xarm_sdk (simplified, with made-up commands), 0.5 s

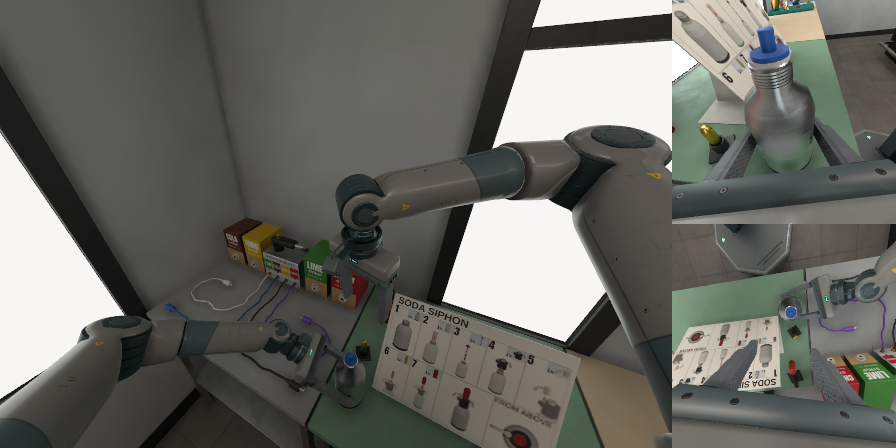R 491 -83 380, 10 -11 -99, 73 69 0, 86. L 488 -65 59, -27 -83 -50, -95 31 0, 85. Base. Camera 148 -3 775, 87 -4 -49, -5 -100 0
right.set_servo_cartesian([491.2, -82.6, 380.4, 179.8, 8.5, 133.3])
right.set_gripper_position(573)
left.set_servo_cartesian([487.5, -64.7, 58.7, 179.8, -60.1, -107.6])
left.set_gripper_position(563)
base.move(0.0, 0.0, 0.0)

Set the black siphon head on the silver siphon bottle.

right.set_servo_cartesian([520.2, -227.9, 391.4, 179.9, 6.3, 79.1])
left.set_servo_cartesian([487.4, -64.7, 58.8, 180.1, -59.9, -108.0])
left.set_gripper_position(495)
base.move(0.0, 0.1, 0.0)
